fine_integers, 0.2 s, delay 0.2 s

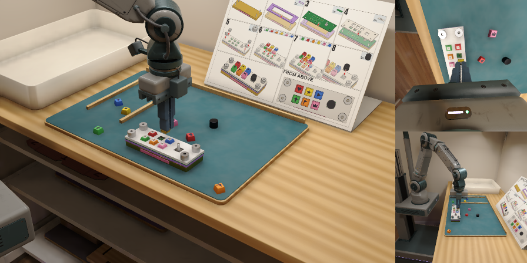R 453 -224 856, -1 0 -100, 99 15 -1, 3. Camera -167 -991 1428, 58 63 -52, 73 -68 0
45327,-22442,85606,-20398,-23793,59,290

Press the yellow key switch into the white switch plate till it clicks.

44751,-21543,84898,-20190,-23970,61,0
